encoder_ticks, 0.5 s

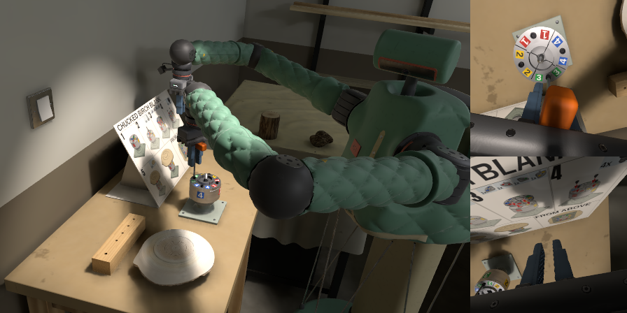R joints 107 62 -93 111 -79 98 -105, 707 -358 241, 0 0 -100, -43 -90 0, 14. L joints 100 23 -92 106 99 -89 -152, 682 -78 176, 0 0 -100, 83 56 0, 19. Torso joints 631. Camera 823 977 739, -22 -87 -45, -98 20 10
3264,2755,985,3308,1149,3162,848,14,3186,2308,1006,3259,3173,1034,315,19,631

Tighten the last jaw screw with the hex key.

3264,2755,984,3307,1149,3162,848,14,3230,2306,967,3256,3206,1063,1005,0,631
